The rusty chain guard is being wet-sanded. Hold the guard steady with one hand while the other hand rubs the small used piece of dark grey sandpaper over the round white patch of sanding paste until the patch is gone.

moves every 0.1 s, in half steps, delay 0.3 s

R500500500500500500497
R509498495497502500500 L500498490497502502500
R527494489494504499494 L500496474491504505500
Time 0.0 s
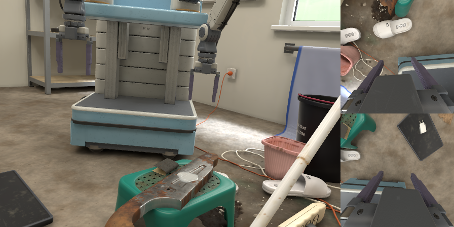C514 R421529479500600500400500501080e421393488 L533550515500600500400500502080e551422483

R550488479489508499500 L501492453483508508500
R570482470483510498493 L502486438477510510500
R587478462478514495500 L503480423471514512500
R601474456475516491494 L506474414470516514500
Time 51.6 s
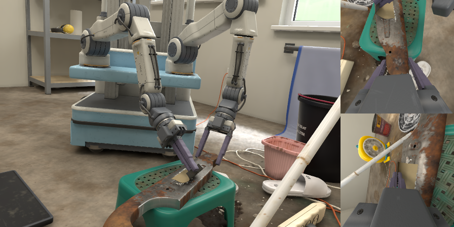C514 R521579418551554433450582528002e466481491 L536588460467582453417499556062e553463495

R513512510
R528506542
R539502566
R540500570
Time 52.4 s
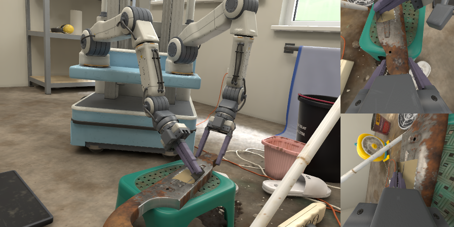C514 R524581421551554433450582528002e468483491 L536588460467582453417499556062e553463495

R456500438
R451500434
R459500451
R473500478
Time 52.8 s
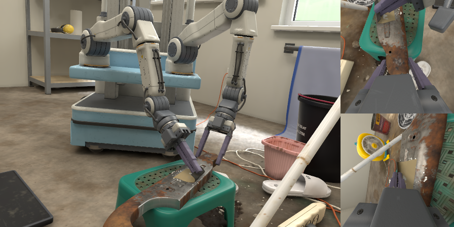C514 R523581420551554433450582528002e469483492 L536588460467582453417499556062e553463495

R495500517
R514500550
R527500573
R528500577
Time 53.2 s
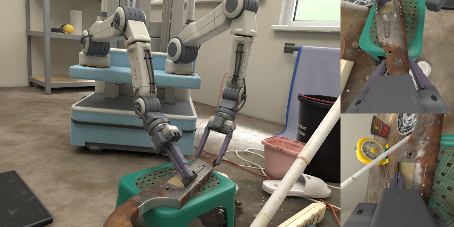C514 R517581413551554433450582528002e463484488 L536588460467582453417499556062e553463495

R519500559
R505500532
R484502492
R467502462
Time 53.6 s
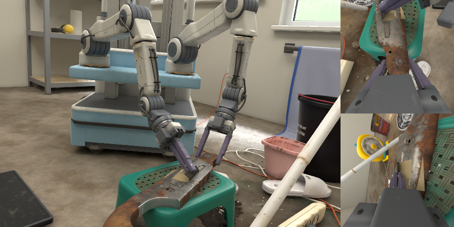C514 R520581423551554433450582528002e467482491 L536588460467582453417499556062e553463495

R453502440
R449502436
R459502451
R474500477
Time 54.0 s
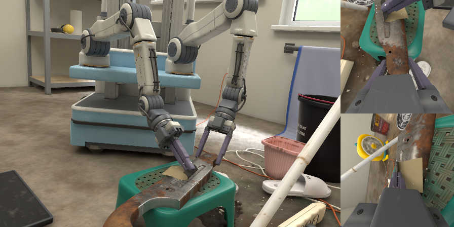C514 R518581423551554433450582528002e467481492 L536588460467582453417499556062e553463495

R495500517
R513500549
R527502573
R531502578
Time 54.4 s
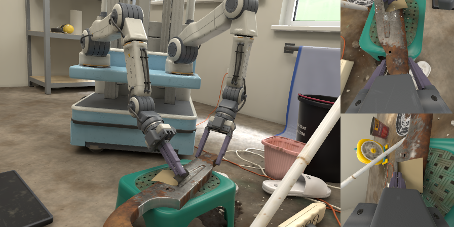C514 R512581416551554433450582528002e461482487 L536588460467582453417499556062e553463495

R520502561
R506500533
R483502495
R467502462
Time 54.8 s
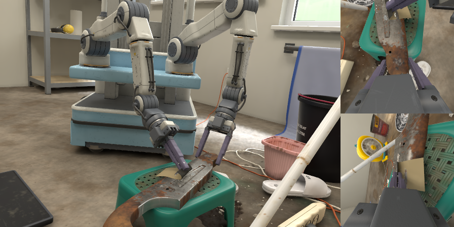C514 R516581426551554433450582528002e465480491 L536588460467582453417499556062e553463495

R458502437
R459502428
R476502440
R499502463
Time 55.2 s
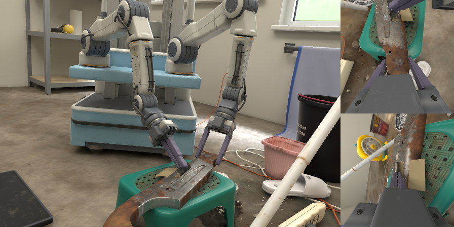C514 R513581425551554433450582528002e465479491 L536588460467582453417499556062e553463495

R526502500
R546502530
R561502554
R560498560
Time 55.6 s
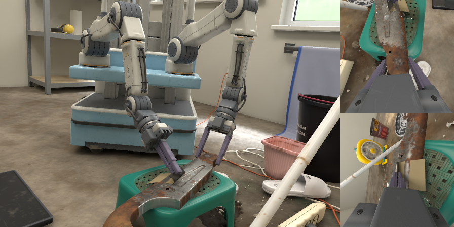C514 R510581417551554433450582528002e460481487 L536588460467582453417499556062e553463495

R537486540
R504472515
R469454506
R447446516
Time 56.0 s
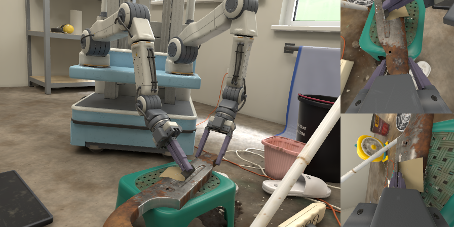C514 R518581424551554433450582528002e466481491 L536588460467582453417499556062e553463495

R434452536
R429464549
R437480550
R449490542
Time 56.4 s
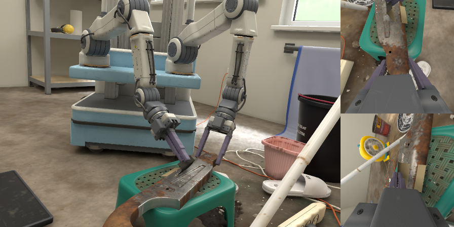C514 R514575426551554433450582528002e465474493 L536588460467582453418499557062e553463495

R468496528
hold
R494500505
hold
